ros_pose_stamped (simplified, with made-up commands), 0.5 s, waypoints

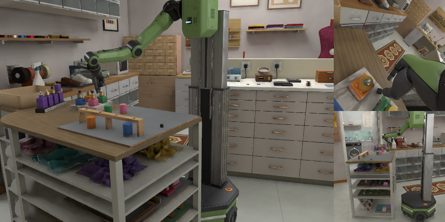R 443 -488 975, 2 9 -100, -86 -51 -7, 12, tips 15 27 125, 15 66 125, 6 43 75, -10 40 66. Base. Camera 1655 837 1260, -81 -54 -24, -55 83 -2
pose: {position: {x: 0.4434, y: -0.4875, z: 0.9747}, orientation: {x: -0.867, y: 0.495, z: 0.012, w: 0.044}}
gripper: {position: 0.0124}
thumb: {thumb_x: 0.0151, thumb_y: 0.0273, thumb_z: 0.1245}
index: {index_x: 0.0153, index_y: 0.0659, index_z: 0.1250}
middle: {middle_x: 0.0063, middle_y: 0.0435, middle_z: 0.0745}
ring: {ring_x: -0.0100, ring_y: 0.0402, ring_z: 0.0660}
base: {forward: 0.0000, left: 0.0000, turn_left: 0.000}

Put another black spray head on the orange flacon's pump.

pose: {position: {x: 0.4445, y: -0.4853, z: 0.9663}, orientation: {x: -0.866, y: 0.497, z: 0.009, w: 0.049}}
gripper: {position: 0.0125}
thumb: {thumb_x: 0.0151, thumb_y: 0.0267, thumb_z: 0.1241}
index: {index_x: 0.0152, index_y: 0.0664, index_z: 0.1251}
middle: {middle_x: 0.0063, middle_y: 0.0435, middle_z: 0.0746}
ring: {ring_x: -0.0104, ring_y: 0.0402, ring_z: 0.0658}
